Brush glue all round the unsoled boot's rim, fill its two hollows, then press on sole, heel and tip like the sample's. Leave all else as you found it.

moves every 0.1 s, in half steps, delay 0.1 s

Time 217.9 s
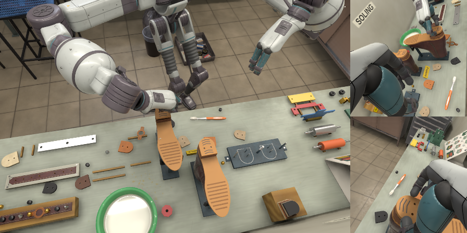C559 R493669358496598520598500519030t524524637i524592638m509555580e393625417 L580633386499600500564500577031t522468653i529417655m505416654e664647466

R500510500
R500510500
R500500500
hold
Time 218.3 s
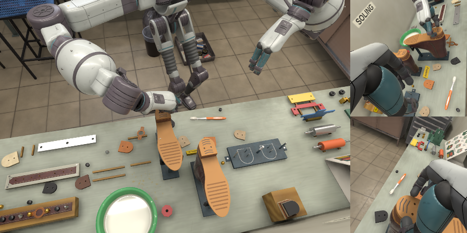C559 R493671358496598520598500519030t523524636i524592638m509555580e393625418 L580633387499600500564500577031t522468653i529417655m505416654e664647466

hold
hold
hold
hold
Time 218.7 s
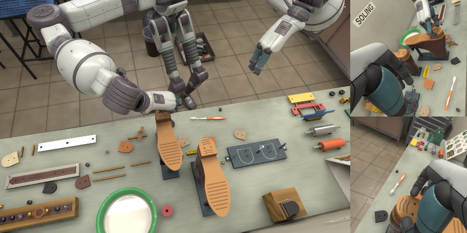C559 R493671358496598520598500519030t523524636i524592638m509555580e393625418 L580633386499600500564500577031t522468653i529417655m505416654e664647466

hold
R500504500
R500508500
R500510500
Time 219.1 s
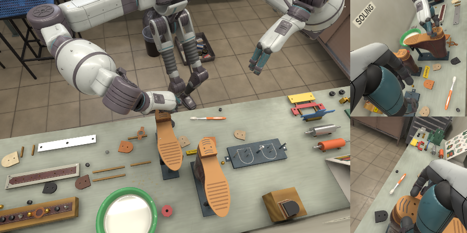C559 R493671358496598520598500519030t523524636i524592638m509555580e393625418 L580633386499600500564500577031t522468653i529417655m505416654e664647466

R500512500
hold
R499500498
hold
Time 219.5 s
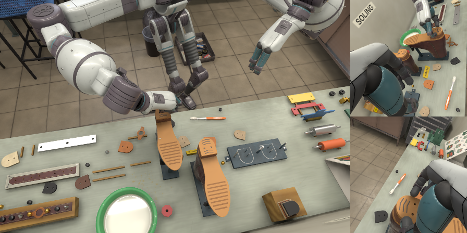C559 R494671359496598520598500519030t523523636i524592637m509555580e393625418 L580633387499600500564500577031t522468653i529417655m505416654e664647466

Ri502490496m500500499
R500502500
hold
hold
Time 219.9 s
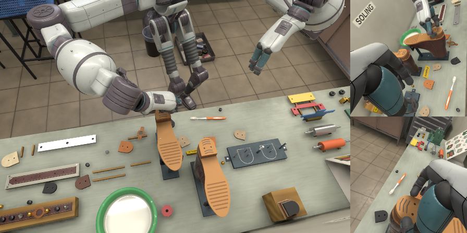C559 R493671358496598520598500519030t523523636i525592637m509555579e393625417 L580633386499600500564500577031t522468653i529417655m505416654e664647466

Rt500506499i500495498
Rt500501500i500499500
Rt500499501i500500501
Rt499499502i500501502
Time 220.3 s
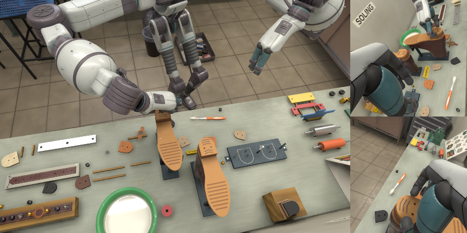C559 R493671358496598520598500519030t523523636i524592637m509555579e393625417 L580633386499600500564500577031t522468653i529417655m505416654e664647466

Rt497498503i499502503
Rt499498503i499502504
Rt500495509i499503508
Rt500495508i499504508
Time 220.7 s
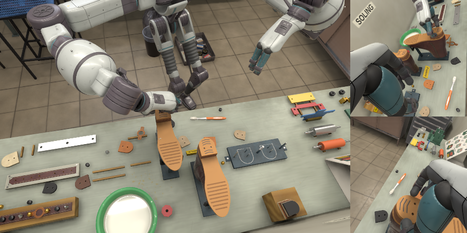C559 R493671358496598520598500519033t521521639i524594640m509555579e393625417 L580633386499600500564500577031t522468653i529417655m505416654e664647466

Rt498498504i499503506
Rt499500500i499501501m500499505
Rt500500499i499500499m500498509
Rt501500499i500500498m500498509
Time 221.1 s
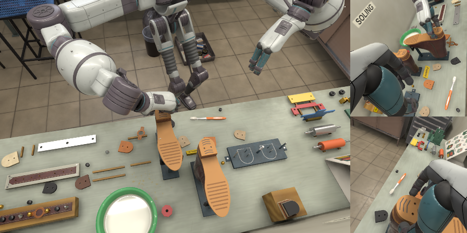C559 R493671358496598520598500519040t521517646i523599649m509555579e393625417 L580633386499600500564500577031t522468653i529417655m505416654e664647466

Ri500501499m500500508
Rm500501505
R500498500
R500492500m500501502
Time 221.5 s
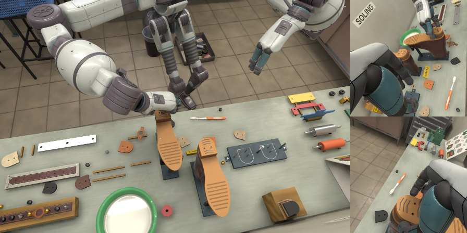C559 R493671358496598520598500519039t522517645i522599647m509554591e393625417 L580633386499600500564500577031t522468653i529417655m505416654e664647466

R500484500m500500501
R500476500
R500474500
R500478500
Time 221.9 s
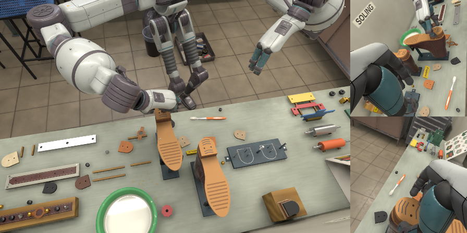C559 R493668358496598520598500519039t522517645i522599647m509554593e393625417 L580633386499600500564500577031t522468653i529417655m505416654e664647466

R500486500
hold
hold
hold
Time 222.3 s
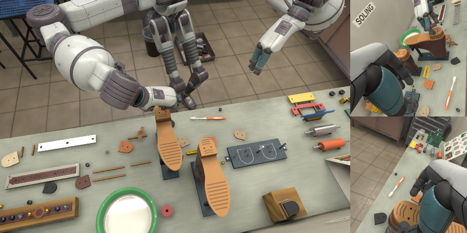C559 R493664358496598520598500519039t522517645i522599647m509554593e394625417 L580633386499600500564500577031t522468653i529417655m505416654e664647466

Rt501502495i501497495
Rt502504492i502496492
R502500499497500500500t502504492i502496492
R502500499494500500500t501505493i501496494
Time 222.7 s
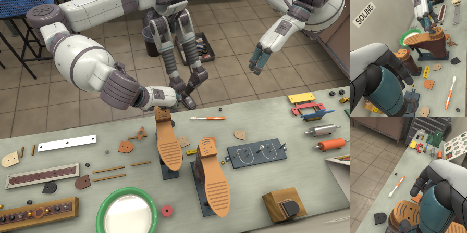C559 R493665358496598520598500519035t523520641i523595642m509554593e394625417 L580633386499600500564500577031t522468653i529417655m505416654e664647466

R500500497493500498500t501504495i501496496
R500500497490500498500t500504498i500496498
R502500496490500498500t500502499i500497499
R502498496490500498500t500502500i501495500
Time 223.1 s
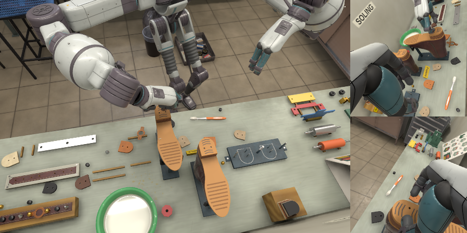C559 R494665358497599516598500519027t524525633i525591635m509554593e393625418 L580633386499600500564500577031t522468653i529417655m505416654e664647466

R500498494490500498500i501495500
R499500496490500498500t500504500i500495500
R500502497492500499500t500505500i500495500
R502502496492500499500i500495500
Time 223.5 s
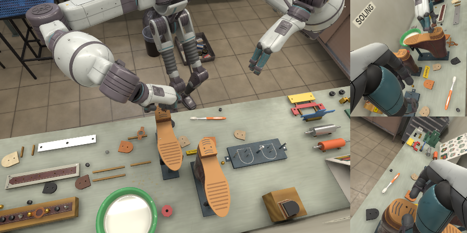C559 R494665356499600508598500519021t524528633i525585635m509554593e391626420 L580633386499600500564500577031t522468653i529417655m505416654e664647466

R502502496492500499500t500503500i500495500
R500504497493500498500t500503500i500495500
R502506499494500500500t500503500i501495500
R500508500t500504500i501495500
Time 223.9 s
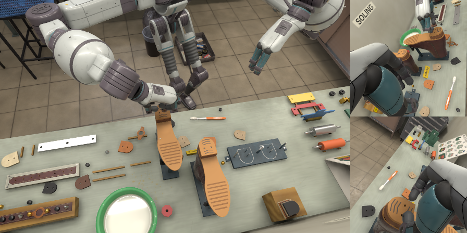C559 R494665355499600502598500519013t524533633i526579635m509554593e390626421 L580633386499600500564500577031t522468653i529417655m505416654e664647466

R500510500t500504500i501495500
R499512498t500504500i500495500
R499512498499500498500t500504500i500495500
R500512500t500504500i500495500
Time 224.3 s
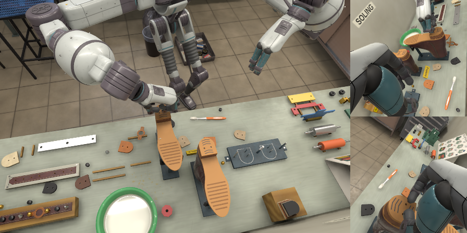C559 R494667355499600501598501519005t524538634i527572635m509554593e390626422 L580633386499600500564500577031t522468653i529417655m505416654e664647466

R500510500t500504500i501495500
R500508500t500505500i501496500
R500508500t500505500
R500512500t500505500i500499500
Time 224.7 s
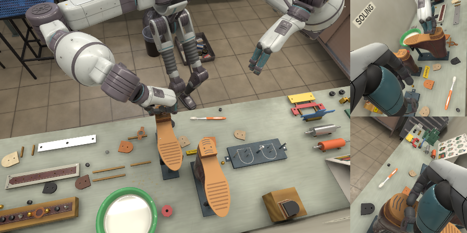C559 R494669355500600500598500519000t524542634i528566636m509554593e390627422 L580633386499600500564500577031t522468653i529417655m505416654e664647466

R500514497t500505500
R500514497t500505499
R500518497t500502499
R499524496t500503498i500497499m500500499
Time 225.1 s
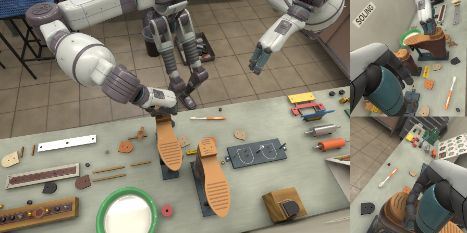C559 R494671355500600500598500519000t524548633i528565635m509554593e390627422 L580633387499600500564500577031t522468653i529417655m505416654e664647466

R499528493t501506497i501494498m500500496
R499530493t501509496i501492497
R498530494m500500496
R496534493m500500496
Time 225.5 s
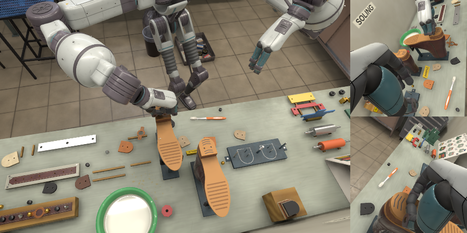C559 R495672355500600500598500519000t524549631i528563633m509554589e390627422 L580633387499600500564500577031t522468653i529417655m505416654e664647467

R495534491m500500496
R495536491m500500496
Rm500500496
R495538491m500500496
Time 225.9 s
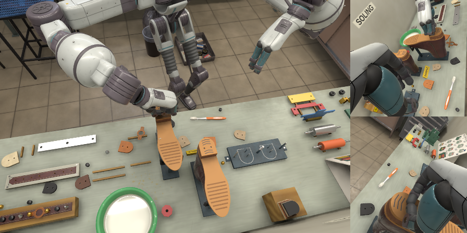C559 R495672355501600500598499519000t524549631i528563632m509554584e390627422 L580633387499600500564501577031t522468653i529417655m505416654e664647467

Rm500500496
Rm500501497
hold
hold
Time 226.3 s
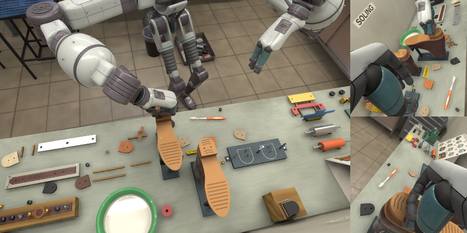C559 R495672355501600500598499519000t524548631i528563632m509555580e390627422 L580633387499600500564501577031t522468653i529417655m505416654e664647467

R495530491t502507498i501495499
R495520491t501499500i499504501m500499505
R494502492500500503500t500489503i497516503m500498509
R495482494t500486502i497516503m500500508
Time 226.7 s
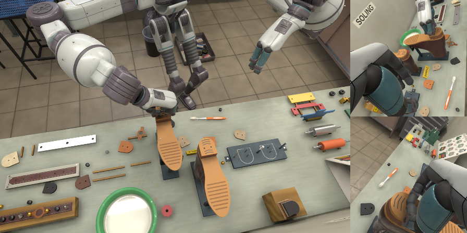C559 R495672355501600500598499519000t524548631i529563632m509555579e390627422 L580633387499600500564500577031t522468653i529417655m505416654e664647466

R497464500t500486502i497519503m500500506
R498456504t500492501i499509501m500501506
R501464504t500497500i500503500
R501476502500500503500t500499500
